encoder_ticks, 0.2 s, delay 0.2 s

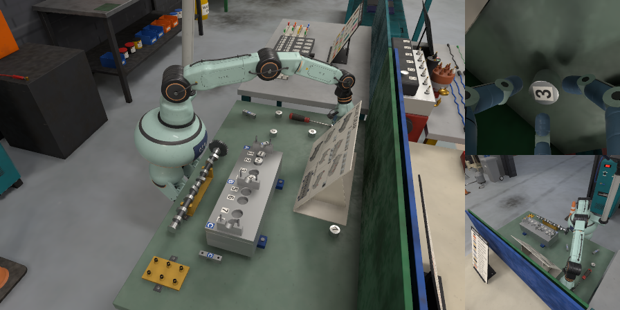R joints -24 67 38 -14 57 -79, 676 277 38, 25 -5 -97, -32 94 -13, 49, tips 0 -33 147, 28 16 146, -28 16 146. Torso joints 266. Base. Camera 584 -1019 945, -26 70 -66, 94 33 -2
1770,2806,2478,1884,2694,1149,49,0,-33,147,28,16,146,-28,16,146,266,0,0,2048

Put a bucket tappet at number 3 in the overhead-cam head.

1771,2819,2475,1882,2683,1152,49,0,-33,147,28,17,146,-28,17,146,266,0,0,2048
